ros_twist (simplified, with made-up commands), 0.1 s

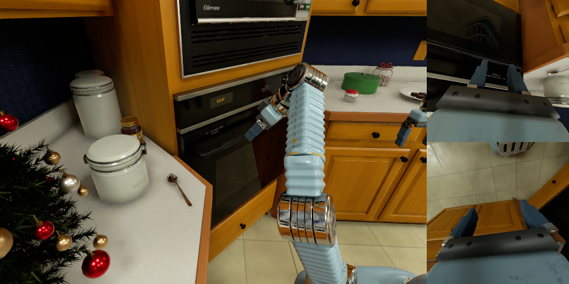R 424 -202 926, 0 0 -100, 0 100 0, 94. L 343 411 1006, 34 45 -83, -79 61 0, 44. Camera -270 540 1335, 86 0 -51, 0 -100 0

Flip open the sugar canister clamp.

right_twist: {linear: {x: 0.000, y: 0.000, z: 0.000}, angular: {x: 0.00, y: 0.00, z: 0.00}}
right_gripper: {position: 0.094}
left_twist: {linear: {x: -0.108, y: 0.248, z: 0.045}, angular: {x: 0.52, y: -0.28, z: 0.99}}
left_gripper: {position: 0.044}
